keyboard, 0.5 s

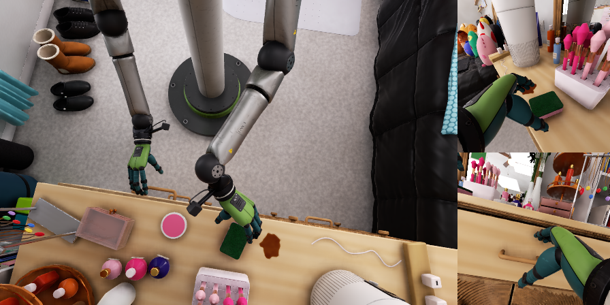R -270 1020 78, 28 62 -73, -31 -67 -68, 96, tips 15 -12 123, 21 106 124, 4 106 126, -12 107 121, -28 104 102. L 20 823 -73, -12 86 -50, -88 15 46, 91, tips 15 6 125, 21 -100 126, 4 -100 125, -12 -100 122, -28 -100 105. Camera 1132, 0 98 18, 100 0 0

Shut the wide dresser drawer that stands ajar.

R> a2 s11 middle -1 0 -1 L> x1
